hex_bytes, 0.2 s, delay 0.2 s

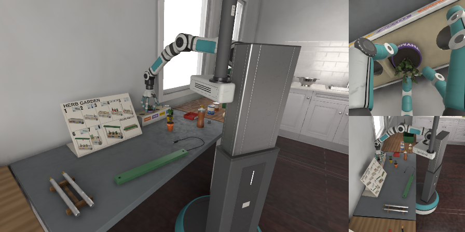R -186 432 1359, -1 100 0, -90 -1 44, 57, tips 0 -37 147, 89 -29 145, 21 29 147, -22 30 147, -89 -29 145. Base. Camera 547, 1 35 94, 100 -4 0

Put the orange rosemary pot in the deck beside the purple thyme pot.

8347566608187F481D6FC8007AF80084F7E67BF82E8407FA7D384A7FA7D47E77E2800800800
